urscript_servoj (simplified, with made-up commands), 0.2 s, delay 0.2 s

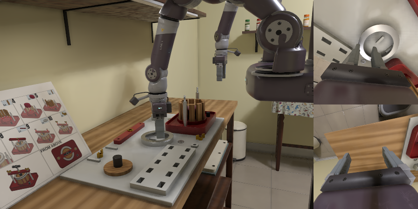R joints 43 23 21 108 0 28 -43, 323 -432 1029, 0 0 -100, 0 100 0, 94. L joints -2 37 37 88 0 19 -148, 436 173 907, -1 0 -100, 49 -87 0, 35. Torso joints 815. Base. Camera 80 936 1222, 42 -88 -24, -91 -42 -5
right: servoj([0.7505, 0.4053, 0.3586, 1.8813, 0.0009, 0.4960, -0.7513])
right: rq_move(0)
left: servoj([-0.0423, 0.6448, 0.6390, 1.5372, 0.0024, 0.3236, -2.5892])
left: rq_move(160)
set_torso([0.815])
set_base([0.000, 0.000, 0.0000])

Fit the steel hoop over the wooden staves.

right: servoj([0.7500, 0.4057, 0.3585, 1.8810, -0.0003, 0.4965, -0.7497])
left: servoj([-0.0336, 0.6665, 0.6366, 1.5160, -0.0163, 0.3191, -2.5761])
set_base([0.000, 0.000, -0.0006])
